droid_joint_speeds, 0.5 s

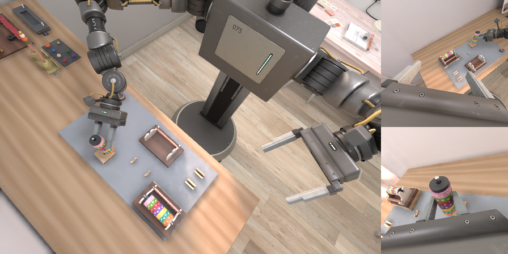R joints 85 49 -102 112 -16 -35 -67, 654 -192 916, 78 39 -49, 35 -92 -18, 38. L joints 126 59 -77 130 -73 7 -61, 494 244 1194, 64 -42 -64, -70 -66 -27, 110. Torso joints 657. Camera 718 86 1566, -43 -12 -89, -59 79 18

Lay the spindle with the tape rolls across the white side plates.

[0.19, -0.23, 0.06, 0.15, -0.80, -0.18, 1.50, 0.69, 0.00, 0.00, 0.00, 0.00, 0.00, 0.00, 0.00, 0.00, 0.000]
